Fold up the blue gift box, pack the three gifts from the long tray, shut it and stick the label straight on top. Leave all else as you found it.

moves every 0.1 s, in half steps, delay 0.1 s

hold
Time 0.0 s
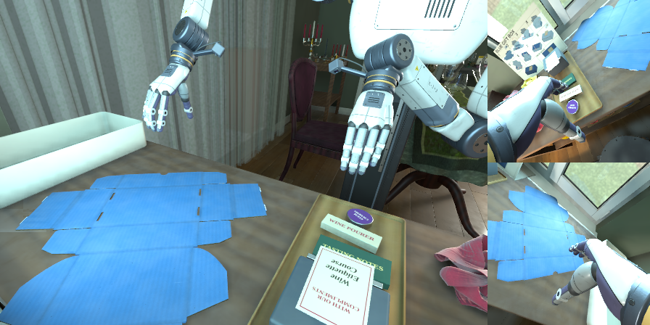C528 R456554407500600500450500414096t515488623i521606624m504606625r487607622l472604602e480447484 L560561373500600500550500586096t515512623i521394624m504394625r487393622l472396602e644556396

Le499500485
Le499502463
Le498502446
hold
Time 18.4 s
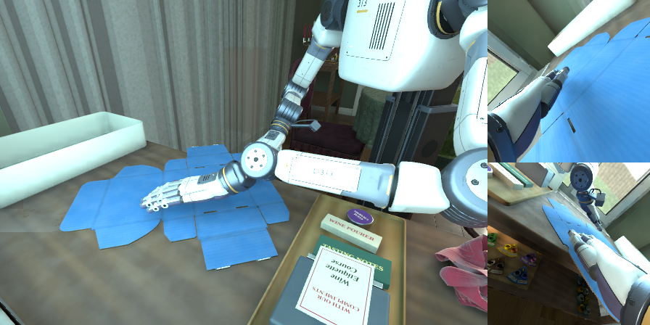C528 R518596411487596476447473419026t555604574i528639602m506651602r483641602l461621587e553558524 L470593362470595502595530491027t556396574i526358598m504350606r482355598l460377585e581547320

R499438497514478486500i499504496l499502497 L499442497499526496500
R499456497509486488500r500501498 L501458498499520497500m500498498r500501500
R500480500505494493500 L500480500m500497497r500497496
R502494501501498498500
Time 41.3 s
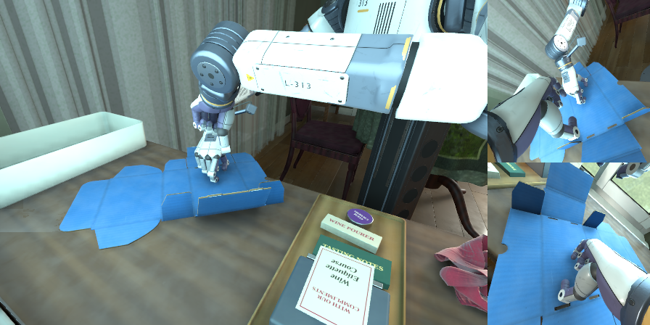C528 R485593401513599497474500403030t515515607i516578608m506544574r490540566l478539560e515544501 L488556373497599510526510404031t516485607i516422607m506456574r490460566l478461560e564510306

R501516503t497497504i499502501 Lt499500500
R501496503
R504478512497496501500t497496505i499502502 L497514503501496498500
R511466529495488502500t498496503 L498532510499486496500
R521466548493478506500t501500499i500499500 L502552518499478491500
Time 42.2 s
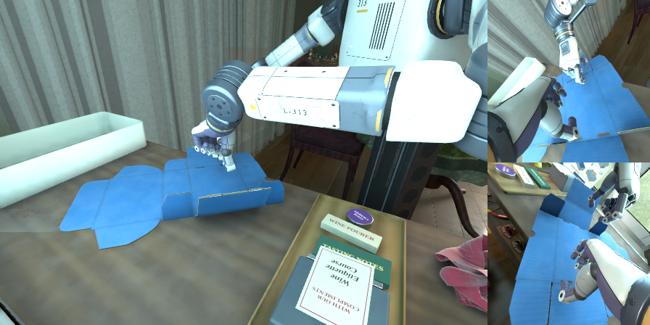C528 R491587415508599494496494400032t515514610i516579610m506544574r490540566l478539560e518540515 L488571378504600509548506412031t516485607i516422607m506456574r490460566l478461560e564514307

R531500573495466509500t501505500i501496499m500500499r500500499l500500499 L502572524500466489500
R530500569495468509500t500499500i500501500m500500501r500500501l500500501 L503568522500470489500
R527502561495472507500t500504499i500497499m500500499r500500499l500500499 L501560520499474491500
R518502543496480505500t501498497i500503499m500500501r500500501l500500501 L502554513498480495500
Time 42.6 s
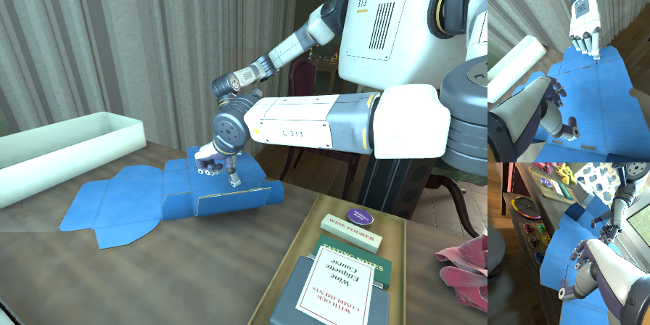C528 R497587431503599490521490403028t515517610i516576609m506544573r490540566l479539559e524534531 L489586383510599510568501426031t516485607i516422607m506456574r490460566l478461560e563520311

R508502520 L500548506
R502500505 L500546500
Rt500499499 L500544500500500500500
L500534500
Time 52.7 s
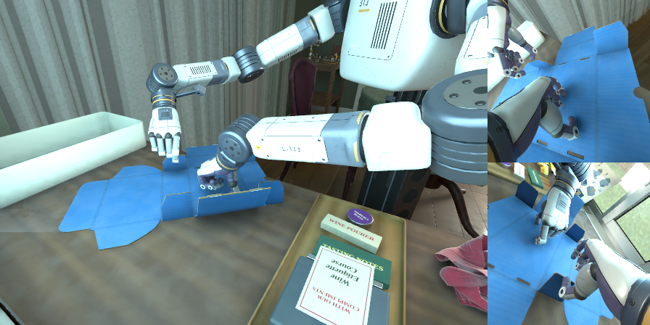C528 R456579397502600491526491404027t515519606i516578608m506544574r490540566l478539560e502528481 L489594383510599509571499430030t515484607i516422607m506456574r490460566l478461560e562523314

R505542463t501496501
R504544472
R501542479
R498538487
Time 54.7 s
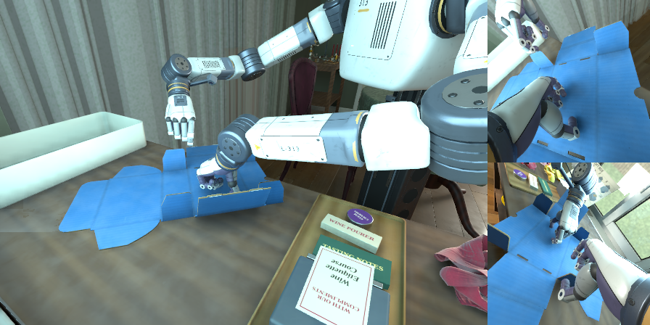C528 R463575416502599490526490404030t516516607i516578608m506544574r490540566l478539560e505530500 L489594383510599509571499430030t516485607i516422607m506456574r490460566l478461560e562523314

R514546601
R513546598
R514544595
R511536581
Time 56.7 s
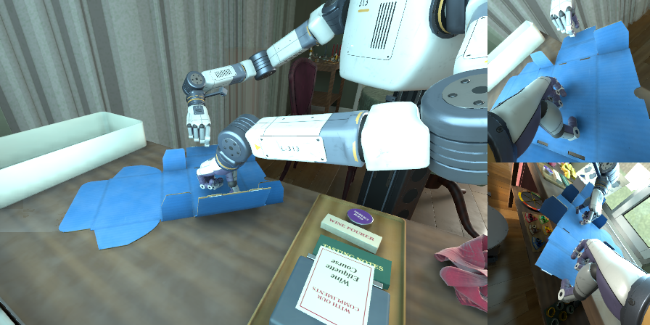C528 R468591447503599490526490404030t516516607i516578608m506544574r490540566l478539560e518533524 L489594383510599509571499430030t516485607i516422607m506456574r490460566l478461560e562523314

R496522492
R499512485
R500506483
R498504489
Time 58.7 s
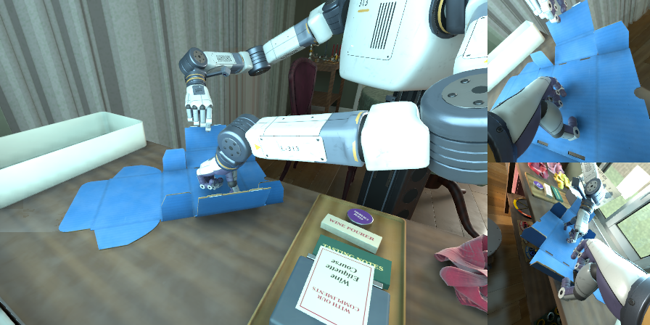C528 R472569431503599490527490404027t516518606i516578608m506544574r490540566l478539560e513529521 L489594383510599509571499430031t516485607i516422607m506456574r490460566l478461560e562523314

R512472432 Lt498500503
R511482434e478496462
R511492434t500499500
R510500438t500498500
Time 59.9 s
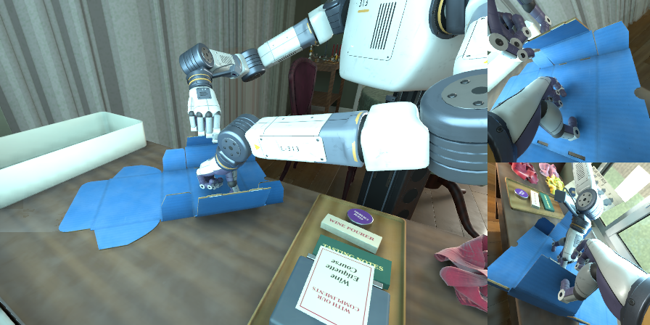C528 R481566400503600491527490404031t516515607i516578608m506544574r490540566l478539560e505531499 L488594383510599509571499430031t516485607i516422607m506456574r490460566l478461560e562523314

R487454529
R488456527
R489472517
hold
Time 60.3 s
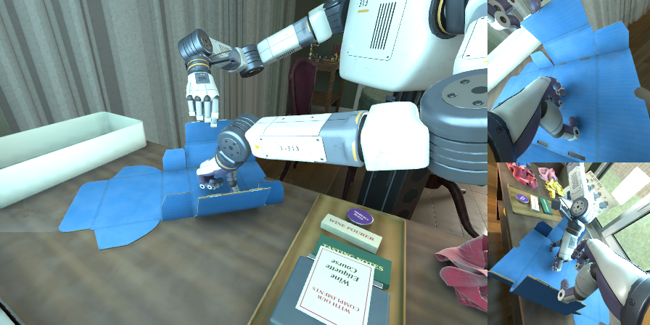C528 R479556405502599490527490404031t516515607i516578608m506544574r490540566l478539560e504528503 L488594383510599509571499430031t516485607i516422607m506456574r490460566l478461560e562523314

hold
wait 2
Rt500500501i499501502 Lt498498502
Rt501496508i498507510
Rt502488515i498517516
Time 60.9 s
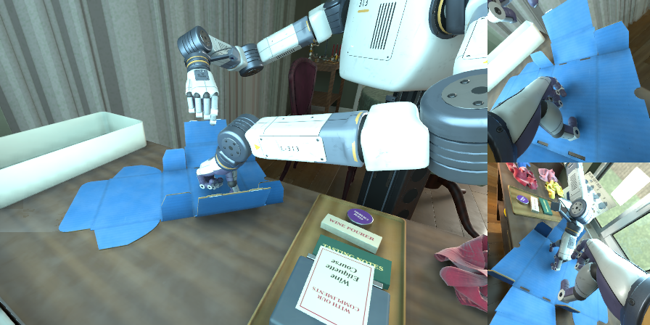C528 R479556406503599490527490404031t516515608i516579609m506544574r490540566l478539560e504527503 L489594383510599509571499430031t516485607i516422607m506456574r490460566l478461560e562523314

Rt499478514i500521513
Rt498478508i501515506
Rt499486502
Rt500495500i501504500
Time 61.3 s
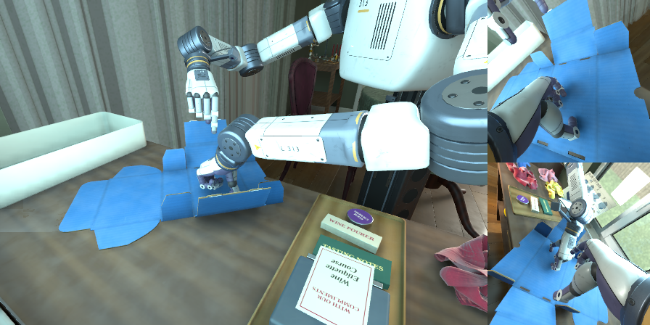C528 R479556406503599490527490404066t515491624i515602624m506544574r490540566l478539560e504527503 L489594383510599509571499430030t516485607i516422607m506456574r490460566l478461560e562523314

Rt499498499i500503499
Rt499498499
hold
Rt500499500i500501500
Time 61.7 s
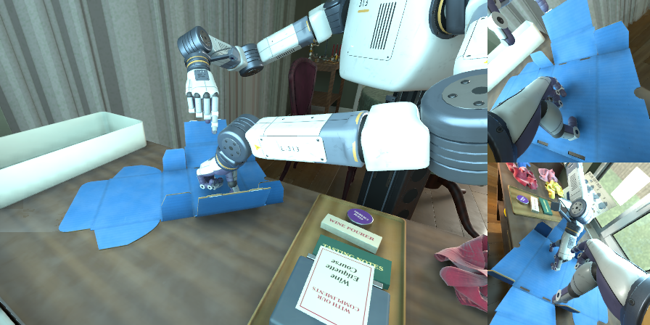C528 R479556406503599490527490404071t515488623i515605624m506544574r490540566l478539560e504527503 L489594383510599509571499430030t516485607i516422607m506456574r490460566l478461560e562523314

hold
R496504501t500505501i500496501
R501506504t500517502i500488502 L502532501
R508510507502500501500t500513501i500487501 L502534501
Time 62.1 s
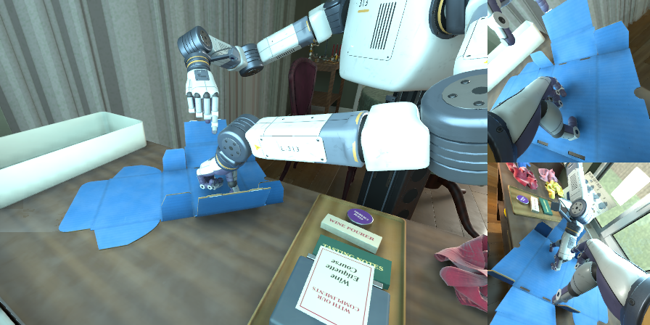C528 R479556406503599490527490404063t515494624i515600625m506544574r490540566l478539560e504527504 L489594383510599509571499430030t516485607i516422607m506456574r490460566l478461560e562523314

R513514511t500513500i500486500 L502536501
R513516511501500503500t500510500i500488500 L504538501
R513516511t500513500i500487500 L504540501
R513516511502500501500t500514500i500487500 L504542501
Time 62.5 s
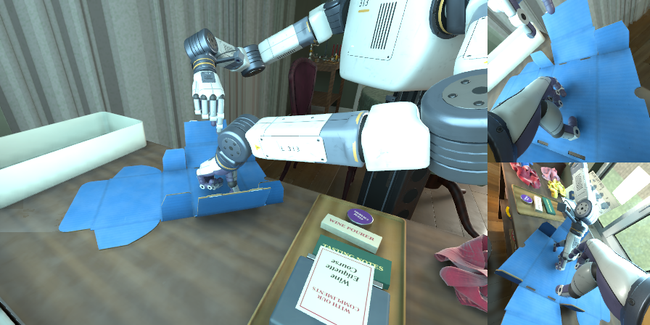C528 R483558408501600491527491404042t515507624i515585625m506544574r490540566l478539560e505528506 L489594383510599508571499430030t516485607i516422607m506456574r490460566l478461560e562524314

R513516511502500501500t500511500i500488500
R513514511502500501500t500509500i500488500e507496522 Lt497499503
R513516511502500501500t500508500i500489500
R511514510501500503500t500509500i500495500
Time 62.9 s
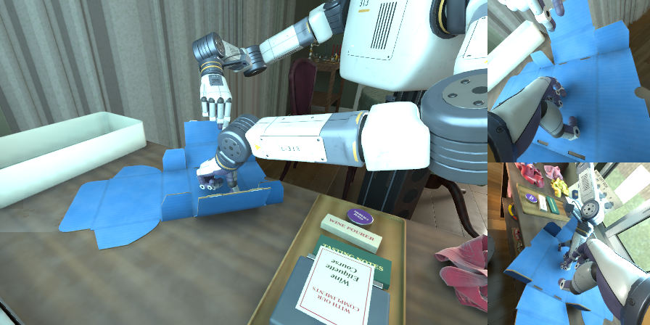C528 R487560411499600492527493404019t515522625i515569625m506543574r490540566l478539560e507528511 L488594383510599508571499430030t517485607i516422607m506456574r490460566l478461560e562523314

R513516511t500503500i500496500
R513516511502500501500t500504500
R513516511504500501500t500502499i500496499r500500499l501500499
R510516512t500501500i500499500r500500499l501500500
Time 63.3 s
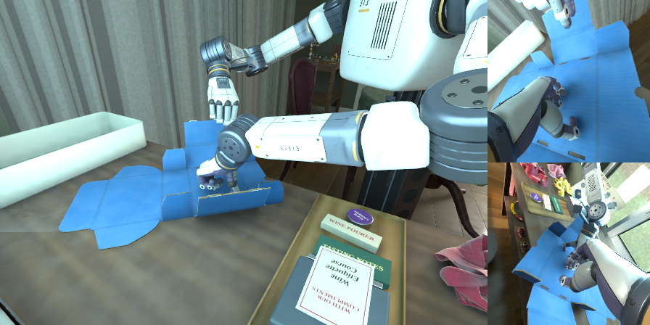C528 R491562413498600493527494404012t515527625i515565625m506543574r490540566l478539560e509529514 L488594383510599508571499430030t517485607i516422607m506456574r490460566l478461560e562523314

R511516510501500503500t500503499i500497499
R513516511t501507498i501493498m500500498r500500498l500500498
R513514511502500501500t500501500i500500501m500500499r500500499l500500499
R511514510502500501500t500501500i500500501m500500501r500500501
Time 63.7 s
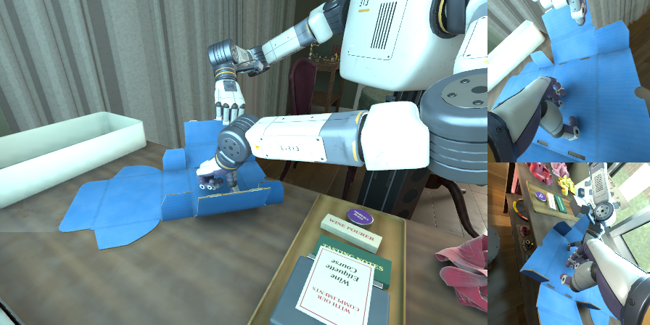C528 R494564416495600494527495404004t516532623i516560624m506543573r490540565l479539559e511529517 L488594383510599508571499430030t517485607i516422607m506456574r490460566l478461560e562523314

R513516511502500501500t499497501i499504501l500500501
R513516511502500501500
R512516513503500503500
R513514511
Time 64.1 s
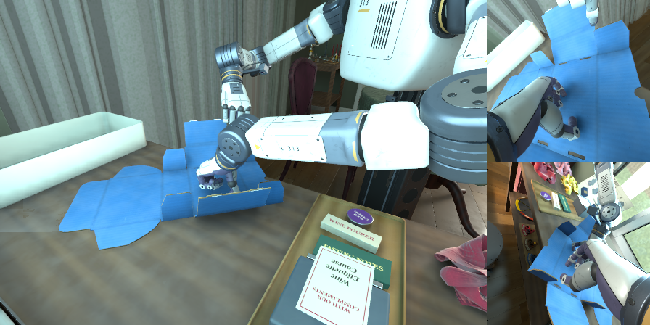C528 R499567419493600495527497404008t515530624i515564625m506544575r490540566l478539559e514530521 L488594383510599508571499430030t517485607i516422607m506456574r490460566l478461560e562523314

R513516511502500501500
R513516511502502501500
R511516510
R511516510501500503500
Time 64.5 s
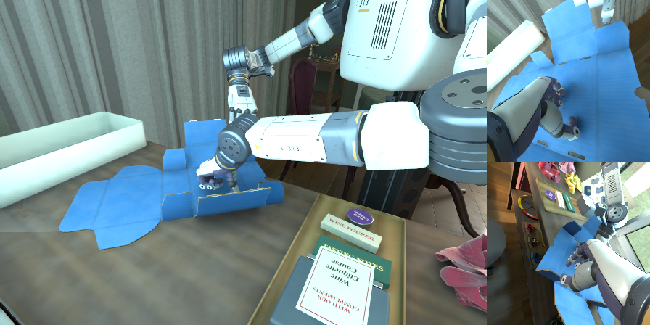C528 R502569421492600497526499404009t515530624i515564625m506544575r490540566l478539559e515530524 L488594383510599508571499430030t517485607i516422607m506456574r490460566l478461560e562523314

R507526509
R506538507502500501500t500502500i500499500
R501548503t500505500i500496500
R497550501
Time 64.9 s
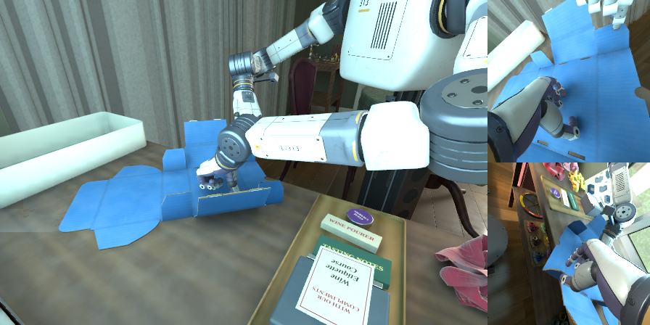C528 R505574423490599497526500404008t515530624i515563625m506544575r490540566l478539559e518531526 L488594383510599508571499430030t517485607i516422607m506456574r490460566l478461560e562523314

R494538500t500504500i500496500
Rt500503500i500496500
Rt500503500i501496500
Rt500504500i501496500
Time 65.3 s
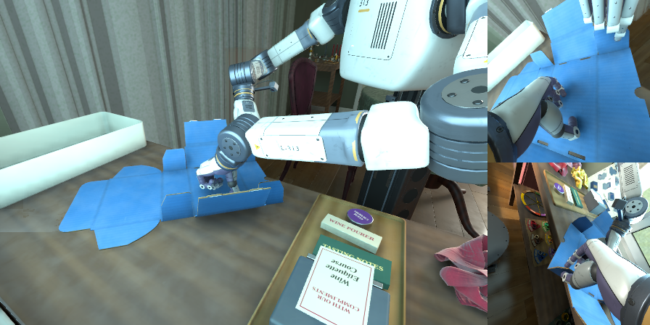C528 R505580424490599497526500404000t515536624i516557625m506544575r490540566l478539559e520533526 L488594383510599508571499430030t517485607i516422607m506456574r490460566l478461560e562523314

Rt500504500i501495500
Rt500504500
Rt500504500i500495500
Rt500503499i500497499m500500499
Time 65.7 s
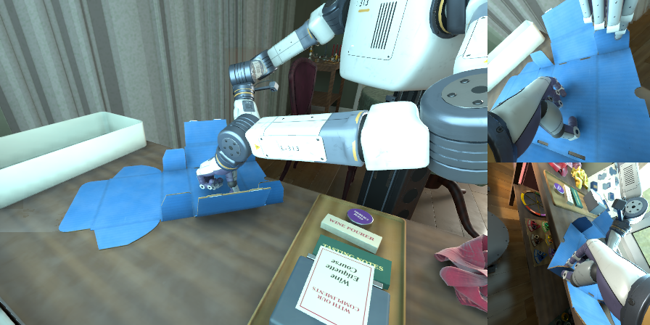C528 R505580424490599497526500404000t515539625i517554626m506544575r490540566l478539559e520533526 L488594383510599508571499430030t517485607i516422607m506456574r490460566l478461560e562523314

R488500498501500498500t501507497i501492497m500500497r500500498l501500498
R479494494502500494500t501512495i502488494r500500497
R469488491501500492500m500500497l501500497
R463486491501500492500t501513496m500500497r500500497
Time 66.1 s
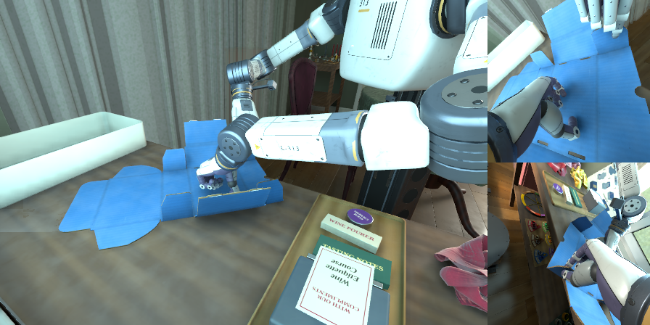C528 R503578423492600498526500404000t515539624i517552625m506544572r490540564l479539558e519533525 L488594383510599508571499430030t517485607i516422607m506456574r490460566l478461560e562523314

R457488491502500490500i502489496m500500497r500500497l501500497
R452490487503500491500m500500497
R448492485503500491500m500500497r500500497l500500498 Lt498500503
R449498483502500490500m500500497l500500498 Li500499500
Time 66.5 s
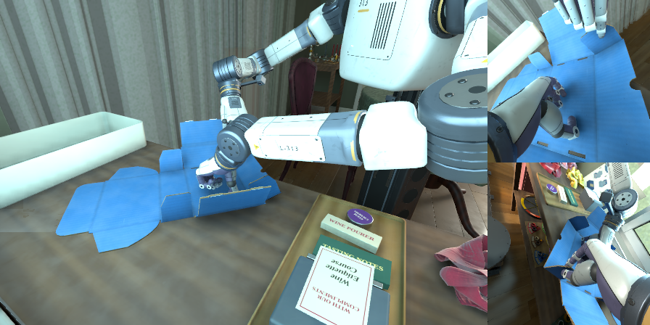C528 R496576421500600500527500404000t516540624i517553625m506544568r490540561l479539554e514532519 L488594384510599508571499430029t515483607i516422607m506456574r490460566l478461560e561524314

R446506485502500490500 Lt499501504
R445514486502500490500m500500497r500501498l500501498 Lt499502504
R447524487503500491500 Li500500501
R453532489503500491500 Lt499503504
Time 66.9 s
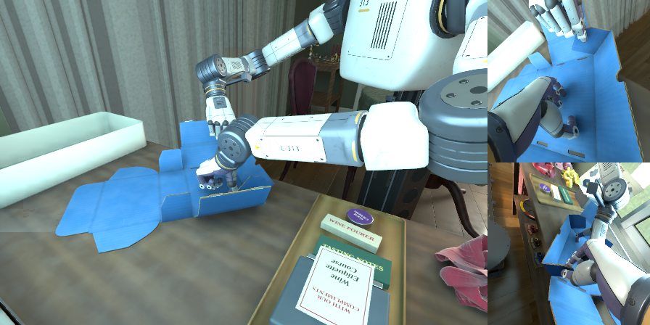C528 R488576419506600501527499404000t516540624i517553625m506544565r490540558l479540552e511532514 L488594384509599509571499430029t515483607i516421607m506456574r490460566l478461560e561524314

R459538489503500491500t499512495m500501498r500501498l500501499
R466540494 Lt498504504
R474542497
R480540497t501511496i502488495r499502499l500501499
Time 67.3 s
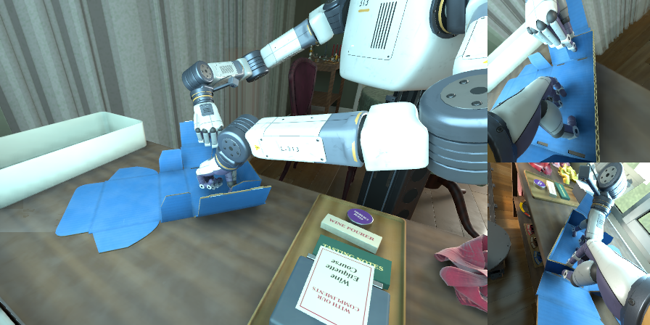C528 R482580417510599502527499404000t514540624i517553625m506545563r490541556l478541551e509533507 L488594384509599509571500430029t515483607i516422608m506456574r490460566l478461560e562524314

R485534499 Lt498505504
R494524500503500499500t503510497i502489496
Rt501505499i501496499r500499500
Rt499500500i500501500l500499501 L505542498
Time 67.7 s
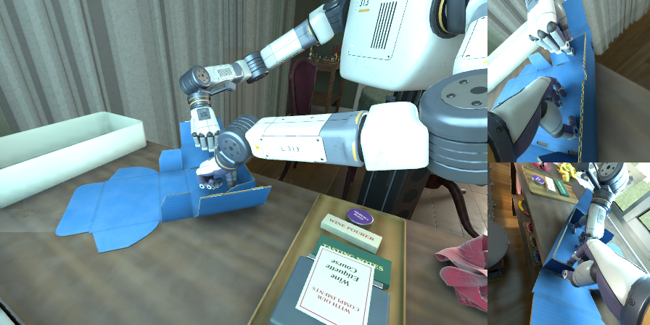C528 R480583416510599502526499404000t514540624i517552625m506545563r490543556l478542550e509533505 L488594384509599509571500430029t515483607i516422608m506456574r490460566l478461560e562524314

Rt499498500i499503500
R496514501t500496500i499505500
Rt500491500i498510500m500500502r500499503l501500501 Lt498504504i499499500
Rt501491500m500499507r500499504l501499505
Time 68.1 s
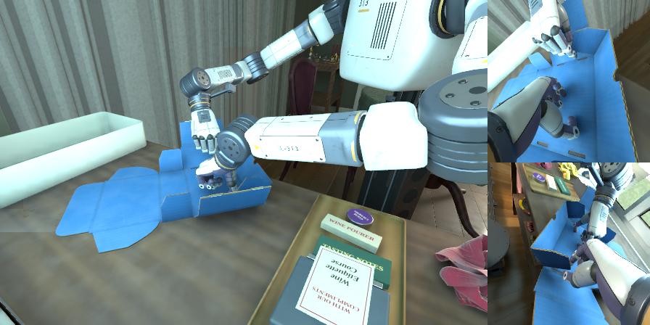C528 R480585417510599503527500404000t514537624i516556625m506545563r490542556l478541551e509534505 L488594384509599509571499430029t516483607i516422608m506456574r490460566l478461560e561524314

Rt501494500m500500506r500499508l500500504 Li499498500
Rm500497505l500499503
Rm500498504l500500502
Rm500500505r500500502
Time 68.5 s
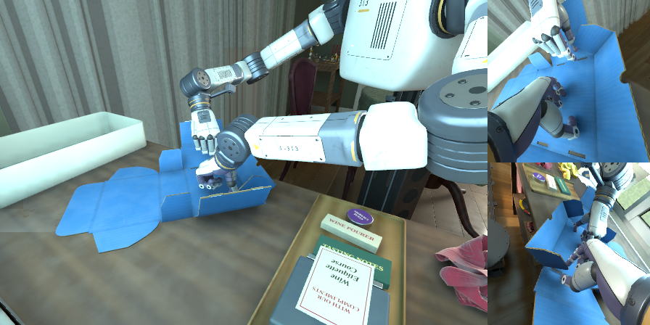C528 R480585417510599503527500404009t514530624i515564625m507543570r490540564l478540556e509534505 L488594384509599509571499430030t516483607i516421607m506456574r490460566l478461560e561524314

Rr500500502l500500502
Rm500501502
R494486498m500500501l500500502 Li500500501
R492462497l501500501
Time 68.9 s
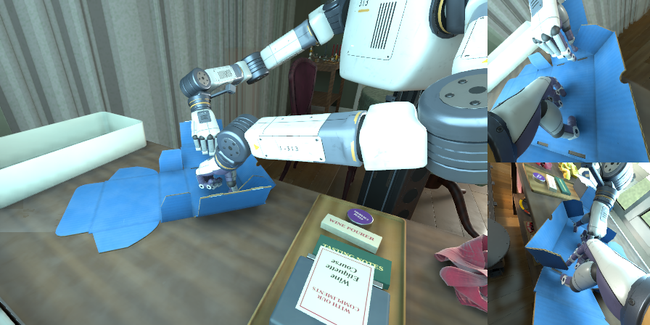C528 R480585417510599503527500404009t515529624i515564625m507543574r490540566l478540558e509534505 L488594384509599509571499430030t516483607i516421607m506456574r490460566l478461560e561524314

R479442494499500502500
R461436490499500504500l501499501e477466494
R436446483497500508500
R411464476498500512500
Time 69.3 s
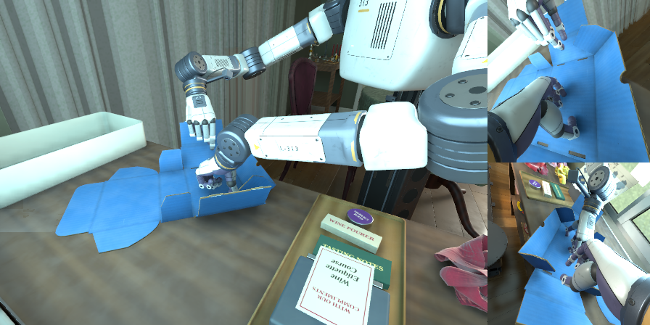C528 R476572416508600502526500404009t515529624i515564625m507543574r490540566l479539559e506530505 L488594384509599509571499430030t516484607i516421608m506456574r490460566l478461560e561524314

R396484470497500514500
R391494471496500516500
R408510477497500514500
R430524483498500512500
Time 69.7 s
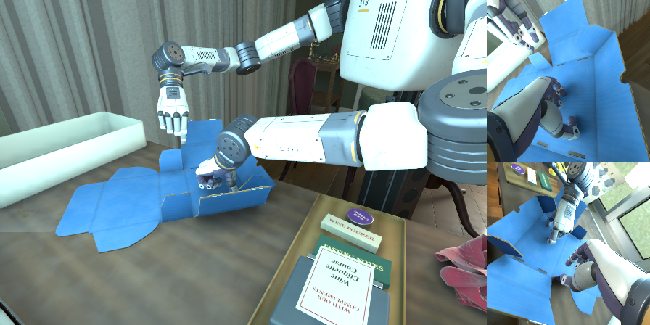C528 R456568410498600500527500404009t515529624i515564625m507543574r490540566l479539559e501524494 L488594384509599509571499430030t516484607i516421608m506456574r490460566l478461560e561524314

R457528489
R479518494499500504500
hold
Li499500500
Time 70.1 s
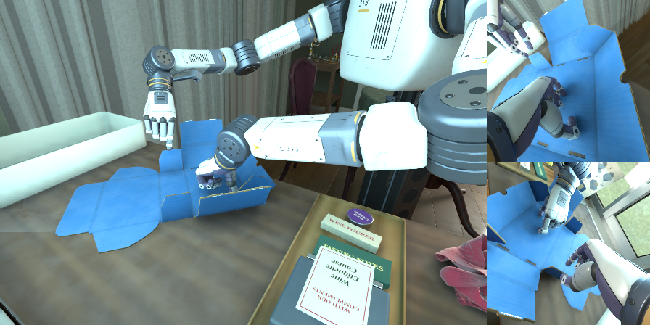C528 R449571408494600498527500404009t515529624i515564625m507543574r490540566l479539559e499523487 L488594384509599509571499430030t516484607i516421608m506456574r490460566l478461560e561524314

hold
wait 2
R494508498 Li500501500
R492508497
hold
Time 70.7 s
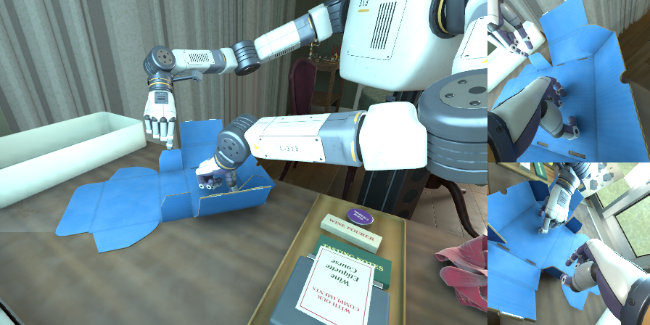C528 R449571408493600498527500404009t515529624i515564625m507543574r490540566l479539559e500524488 L488594384509599509571499430030t516484607i516421608m506456574r490460566l478461560e561524314

hold
hold
R491522495501498498500
R486540493501496498500t500504500i500495500
R484550490500494500500
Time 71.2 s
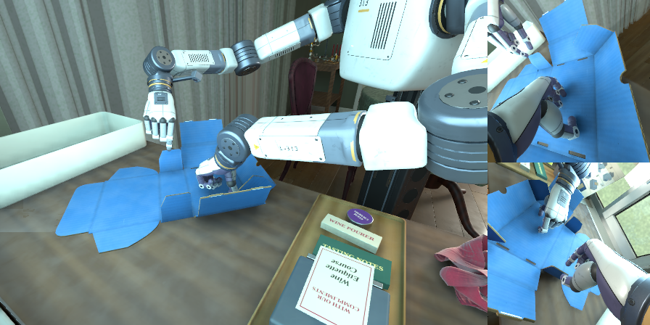C528 R449572408494600498527500404009t515529624i515564625m507543574r490540566l479539559e500524487 L488594384509599509571499430029t516484607i516422608m506456574r490460566l478461560e561524314

R484546492500494500500
R489532494t500503500i500495500
Rt500503500i500495500
Rt500503500i500495500 Li500499500
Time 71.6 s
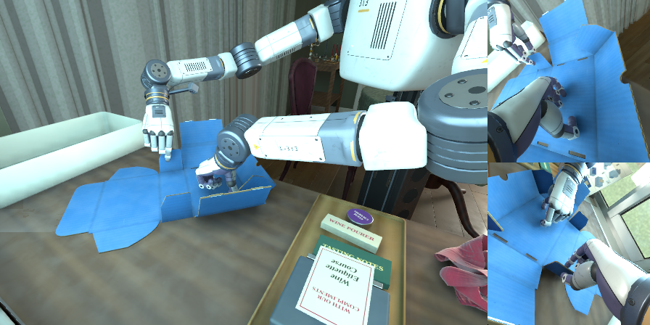C528 R447580407494600498530500405002t515533624i516559626m507543574r490540566l479539559e500525481 L488594384510599509571499430029t516484607i516422608m506456574r490460566l478461560e561524314

Rt500503500i501494500
Rt500504501i501495500
Rt500504500
Rt500501500
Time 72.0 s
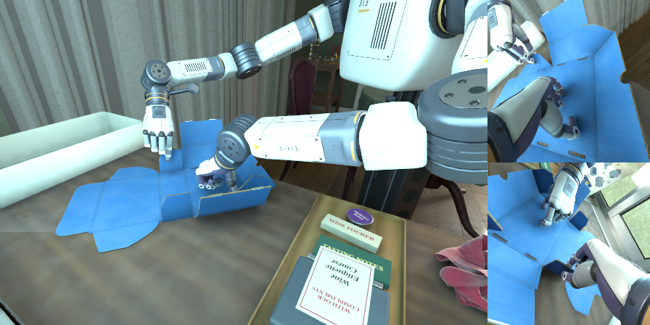C528 R447580407494600498530500405000t515537625i517553626m507543574r490540566l479539559e500525481 L488594384510599509571499430030t516484607i516421607m506456574r490460566l478461560e561524314

Rt501505498i501493498r500500499
R500500500499500504500t501509497i502488496m500500497r500500497l500500498
R509492503497500508500t501513495i502486494l501500497
R519488507496500511500i502487495m500500497r500500497e507508558 Li499500500
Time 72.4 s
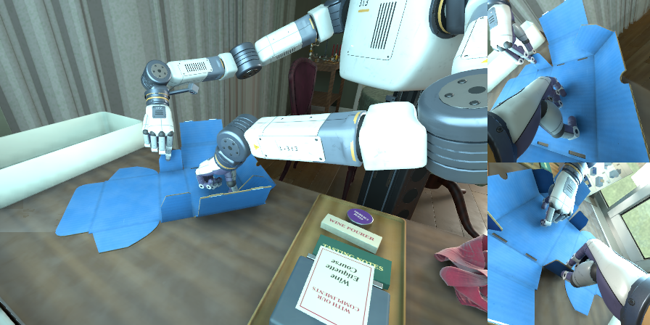C528 R447580407493600498530500405000t515537625i517551626m507543573r490540565l479539559e500526482 L488594384510599509571499430030t516484607i516421607m506456574r490460566l478461560e561524314

R525488507495500513500t501515495i502487495m500500497r500500497l501501497
R531488509495500513500m500500497r500500497
R534490510495500513500t503513496m500500497r500500497l500500498
R539494510495500515500i503485494m500500497r500500497l500500498
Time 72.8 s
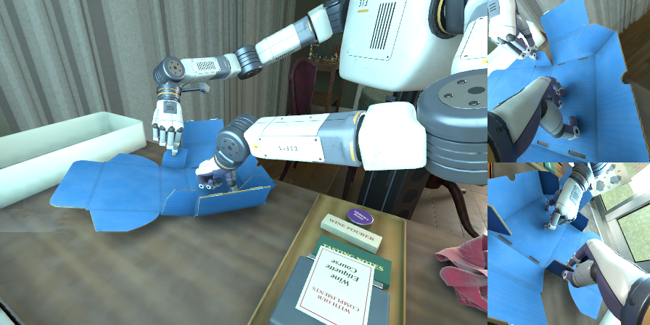C528 R452577409483598495530500405000t514538624i517551626m507543569r490540561l479540555e502528494 L488594384510599509571499430030t517484607i516421607m506456574r490460566l478461560e561524314

R542498509496498518500 Lt497503504
R542504509496498516500i502486494m500500497r500501497l500501498
R542514509495500515500
R541520511495500515500
